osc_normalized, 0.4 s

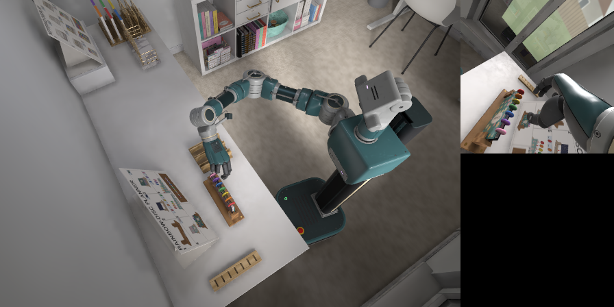R 547 -109 1033, 16 24 -96, -28 94 18, 45, tips 15 17 124, 23 77 126, 6 77 125, -10 40 66, -21 39 59. Base. Camera 633 310 1990, -13 -44 -89, -95 32 -1

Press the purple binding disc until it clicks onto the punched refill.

done
